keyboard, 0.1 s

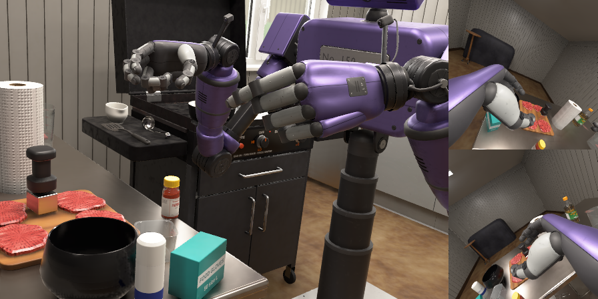R -161 183 1311, -5 34 -94, -99 -11 2, 90, tips 27 23 218, 41 138 220, 11 141 219, -17 70 115, -37 69 105. L 67 165 950, -78 40 49, 57 13 81, 50, tips 26 -28 218, 26 -132 219, 11 -76 130, -17 -70 116, -37 -69 105. Camera 462, 2 27 96, 100 -8 0

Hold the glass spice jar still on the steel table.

R> d9 f12 s5 i1 x8 thumb 0 10 -1 index 0 -5 -1 middle 0 -5 -1 ring -1 1 -3 little 1 0 -4 L> a13 f6 w18 k3 e2 l2 x2 thumb 0 -7 0 index 0 8 0 middle 0 0 -2 ring 0 0 -2 little 0 0 -2
